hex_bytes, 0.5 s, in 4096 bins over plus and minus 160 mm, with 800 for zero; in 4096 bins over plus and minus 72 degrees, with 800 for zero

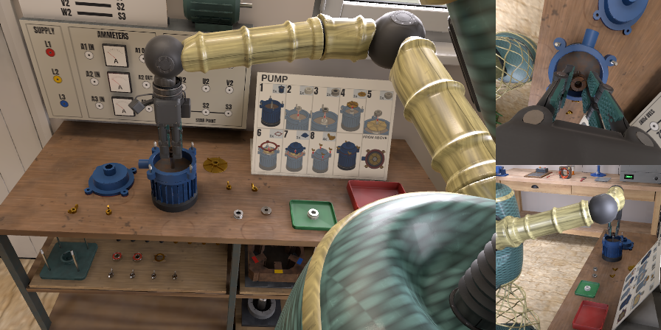R -150 525 724, 0 100 0, -9 0 100, 26. Base. Camera 693, 5 62 79, 100 -7 0

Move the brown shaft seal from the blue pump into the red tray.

78D7FC73D800800800FFF800800800
